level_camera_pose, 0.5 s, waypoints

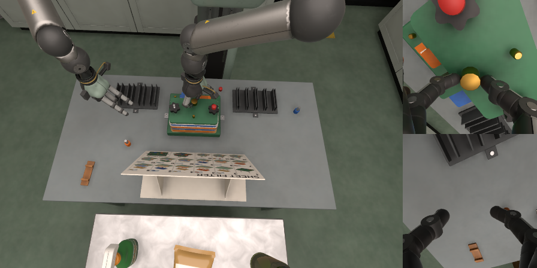R -349 752 429, 0 100 -1, 94 0 -35, 51, tips 0 -35 145, 23 102 129, 0 33 147, -23 102 130. L -9 756 440, 0 100 0, -61 0 -79, 24, tips 0 22 144, 23 -84 143, 0 -20 146, -23 -85 143. Base. Camera 906, 2 93 37, 100 -3 0
R413688357500600499594500465051t500500500i500500500m500500500r500500500 L498689360500600500439500421024t500500500i500500500m500500500r500500500 B500500500

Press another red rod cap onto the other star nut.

R413688357500600499594500465050r500502499 L498687360500600500439500421040t500509501i500484488m500491501r500483488
